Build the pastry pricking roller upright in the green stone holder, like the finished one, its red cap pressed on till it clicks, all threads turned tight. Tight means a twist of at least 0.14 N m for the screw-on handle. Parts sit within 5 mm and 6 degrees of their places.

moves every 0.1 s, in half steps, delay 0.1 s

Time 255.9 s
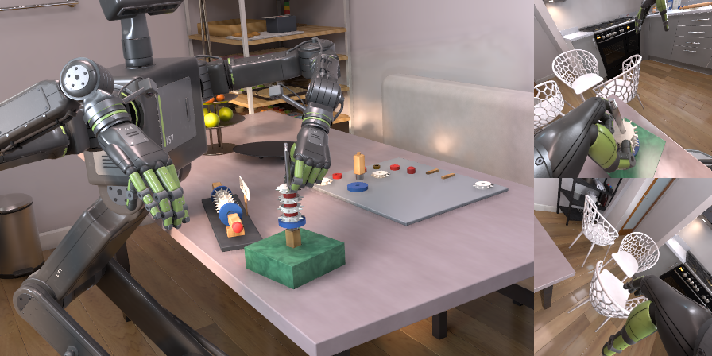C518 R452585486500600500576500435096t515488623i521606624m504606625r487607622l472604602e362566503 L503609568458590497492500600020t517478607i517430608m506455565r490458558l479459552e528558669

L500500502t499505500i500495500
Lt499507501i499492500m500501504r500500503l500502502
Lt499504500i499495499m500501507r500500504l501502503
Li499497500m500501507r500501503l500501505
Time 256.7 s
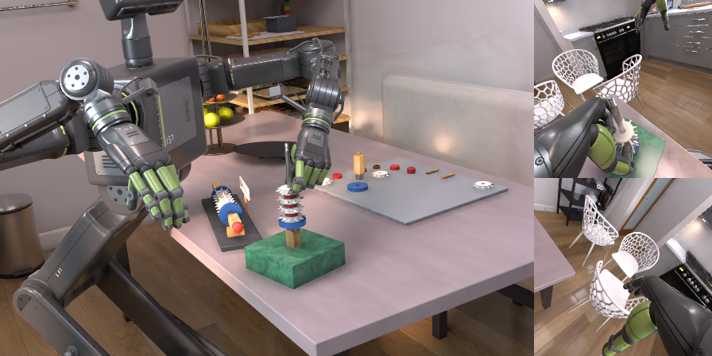C518 R452585486500600500576500435096t515488623i521606624m504606625r487607622l472604602e362566503 L503609568458591497492500600031t516485607i516421608m506456573r490459562l479461558e528558669

L539468511r500500502
L567470524
L581480551500494500500r500501501e497502544
L572488589500484500500r500501501e488492587
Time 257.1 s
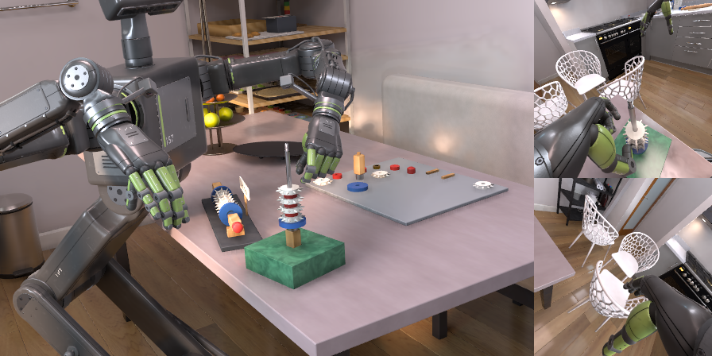C518 R452585486500600500576500435096t515488623i521606624m504606625r487607622l472604602e362566503 L512604570458591497492500600031t516485607i516421608m506456574r490459565l478461559e528558672

L554492620500474500500t501495499i501505499
L539496635500470500500
L533498636500472500500i501505500
L534502634500472500500t500499500i500502500e440504620
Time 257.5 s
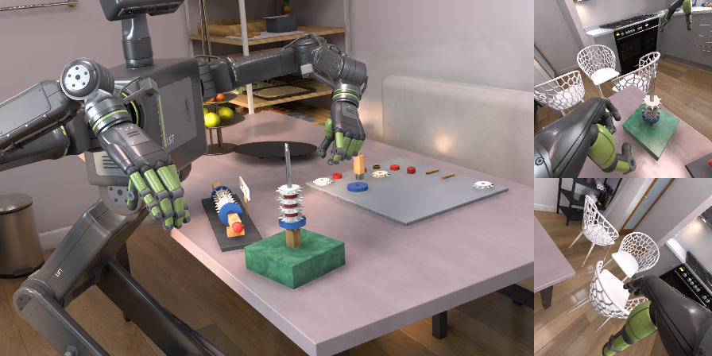C518 R452585486500600500576500436096t515488623i521606624m504606625r487607622l472604602e362566503 L525602592459591489475500597025t517481606i516425607m506456574r490460566l478461559e523558695

L534504634502472500500e431508614
L536506635502470500500i500502500e421514607
L535510637502470500500i500500501e416516595
L535512637500472500500t500499500i500502500e413518583
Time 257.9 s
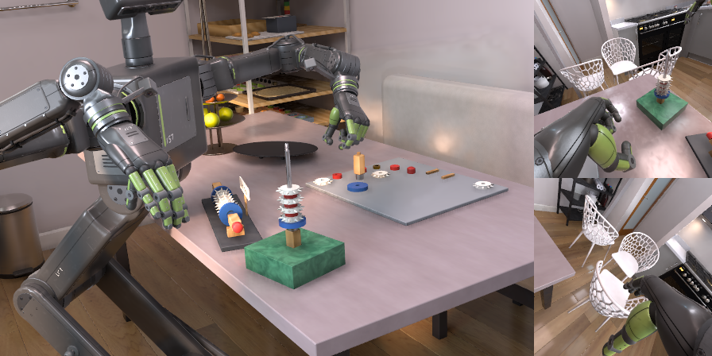C518 R452585486500600500576500435096t515488623i521606624m504606625r487607622l472604602e362566503 L533603621463591481455500589023t516480606i517427607m506456574r490460566l478461559e509560720

L534510634500472500500i500499500e413518569
L536510635502470502500
L536510633502470500500
L536510633502472500500
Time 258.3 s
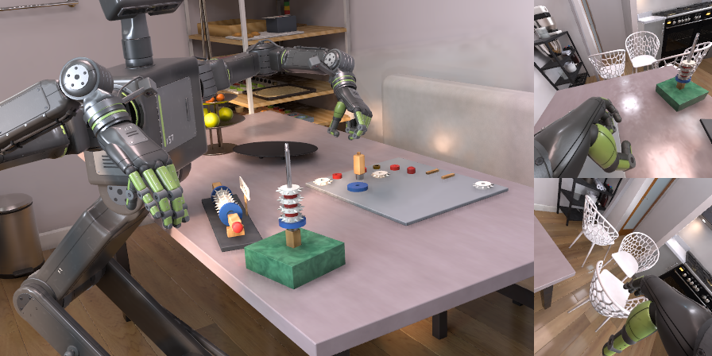C518 R451585486500600500576500435096t515488623i521606624m504606625r487607622l472604602e362566503 L540605649467591473436500577022t516479606i517427608m506456574r490460566l478461559e490564736

L536512633502472500500
L536514633500472500500
L536520633500470500500
L534532628502470500500
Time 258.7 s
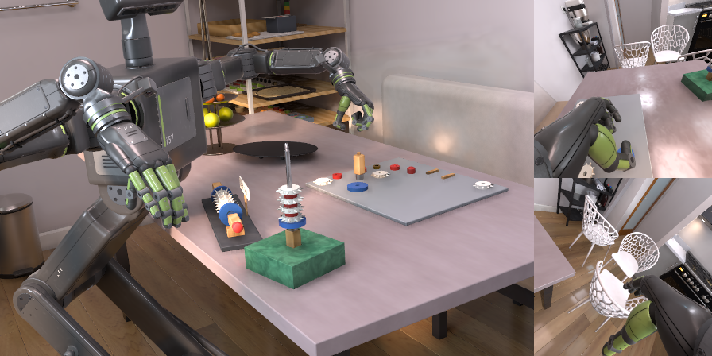C518 R451585487500600500576500435096t515488623i521606624m504606625r487607622l472604602e362566503 L548608678474591466421500562022t516479606i517427608m506456574r490460566l478461559e476567743

L532548620502470500500
L529568612502470500500
Re500500498 L528580602502472500500e494508502
L522582588502474500500
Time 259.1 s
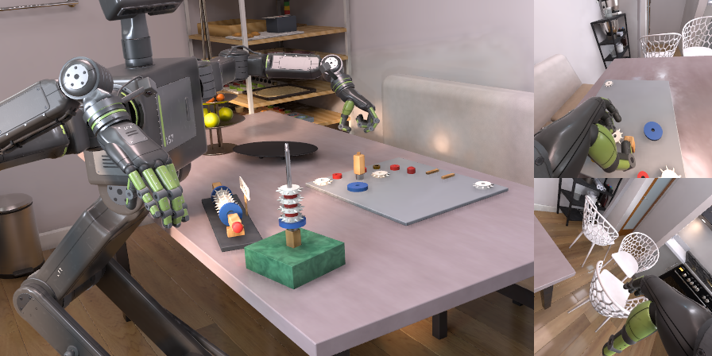C518 R451585487500600500576500436096t515488623i521606624m504606625r487607622l472604602e362566503 L556621707483591461408500540022t516479606i517427608m506456574r490460566l478461559e470568745

L518574569500478500500
L515556551
L512538533502496498500
L507522516
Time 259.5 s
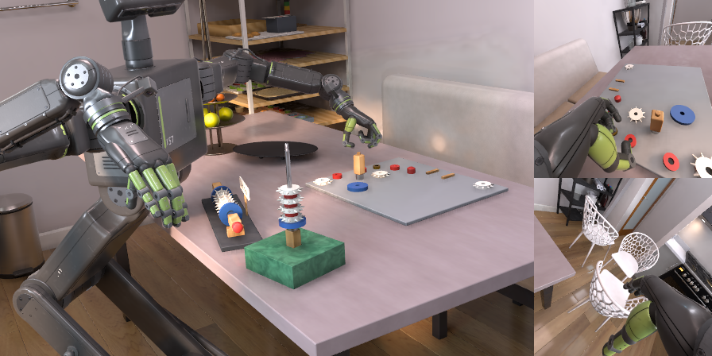C518 R451585487500600500576500436096t515488623i521606624m504606625r487607622l472604602e362566503 L560635720488590459404500529022t516479606i517427608m506456574r490460566l478461559e473569744

L504510506
hold
hold
L500498498
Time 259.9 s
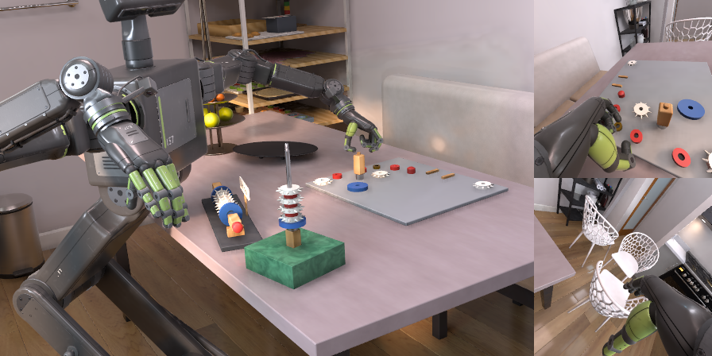C518 R451585487500600500576500435096t515488623i521606624m504606625r487607622l472604602e362566503 L561637722488591460404500528022t516479606i517427608m506456574r490460566l478461559e474569744

hold
L500498498
L500498494
hold
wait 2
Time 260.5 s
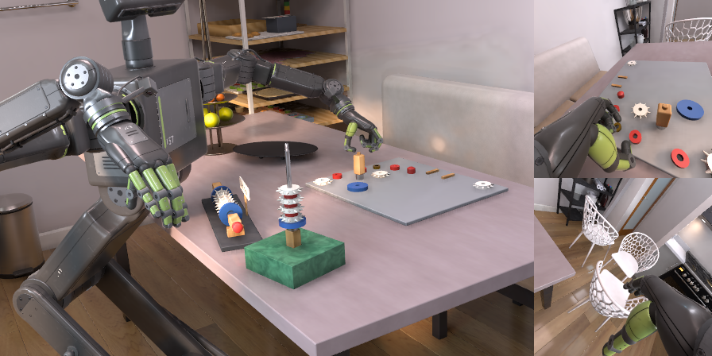C518 R451585487500600500576500435096t515488623i521606624m504606625r487607622l472604602e362566503 L561637722488591460404500528022t516479606i517427608m506456574r490460566l478461559e474569744

L500504496
L499510492
L497520482
L496530476
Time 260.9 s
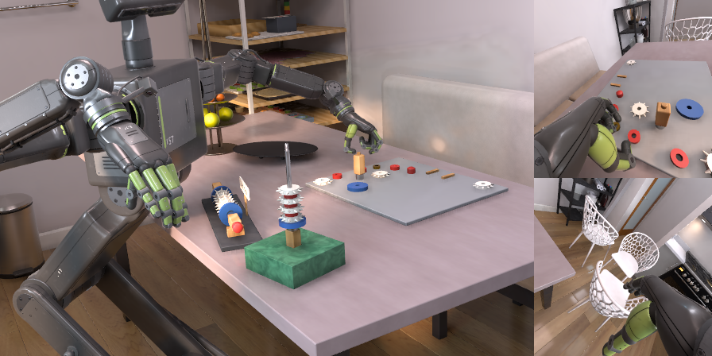C518 R451585487500600500576500435096t515488623i521606624m504606625r487607622l472604602e362566503 L560639721488591460404500528022t516479606i517427608m506456574r490460566l478461559e474569744

L494538476
L495540482
L497534488
L500526494t501495500i501505500
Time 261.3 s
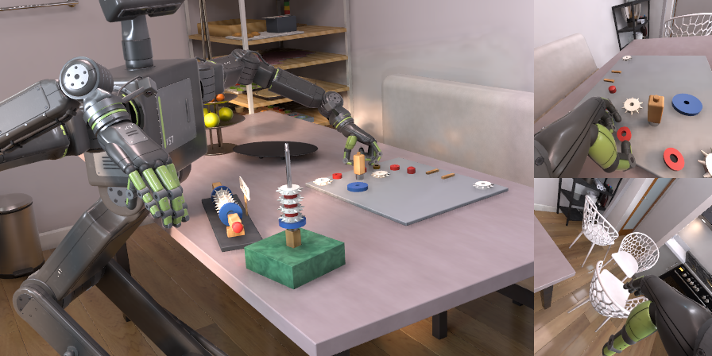C518 R451585487500600500576500435096t515488623i521606624m504606625r487607622l472604602e362566503 L559647716488591459404500529022t516479606i517427608m506456574r490460566l478461559e477569743

L500516498
L500508500i500505500
Li500505500
Lt500499500i500505500
